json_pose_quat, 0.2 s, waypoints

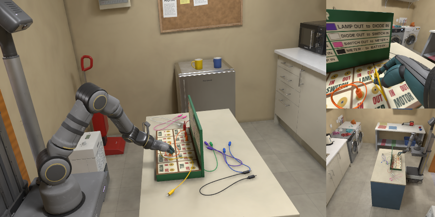R 460 314 93, 43 54 -72, 77 -64 -2, 2, tips 10 29 105, 15 48 107, 6 38 53. Base. Camera 461 -809 756, -2 93 -37, 100 -2 -9
{"arm": {"position": [0.460, 0.314, 0.093], "rotation": [0.165, -0.842, -0.391, -0.333], "gripper": 0.002, "thumb": [0.010, 0.029, 0.105], "index": [0.015, 0.048, 0.107], "middle": [0.006, 0.038, 0.053]}, "base": [0.000, 0.000, 0.000]}

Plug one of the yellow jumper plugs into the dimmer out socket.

{"arm": {"position": [0.460, 0.315, 0.093], "rotation": [0.164, -0.842, -0.391, -0.333], "gripper": 0.000, "thumb": [0.014, 0.039, 0.102], "index": [0.015, 0.037, 0.103]}}
